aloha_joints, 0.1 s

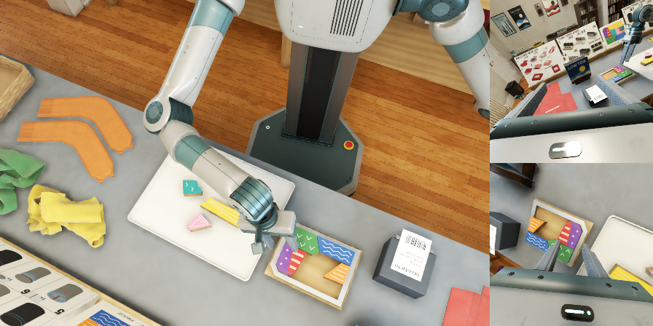R joints 61 16 -62 89 -114 89 58, 648 21 93, 6 31 -95, 7 -95 -30, 55. L joints -1 37 59 135 86 -89 157, 453 483 342, 88 -35 -33, -42 -89 -19, 128. Torso joints 795. Base. Camera 905 39 1115, -40 -16 -90, -27 96 -4
[-0.020, 0.652, 1.026, 2.350, 1.501, -1.553, 2.744, 1.00, 1.069, 0.288, -1.085, 1.549, -1.989, 1.545, 1.016, 0.43, 0.795, 0.000, 0.000, 0.000]

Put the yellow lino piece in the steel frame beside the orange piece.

[-0.020, 0.652, 1.026, 2.349, 1.500, -1.553, 2.743, 1.00, 0.945, 0.445, -0.982, 1.692, -1.920, 1.340, 0.793, 0.43, 0.795, 0.000, 0.000, 0.000]
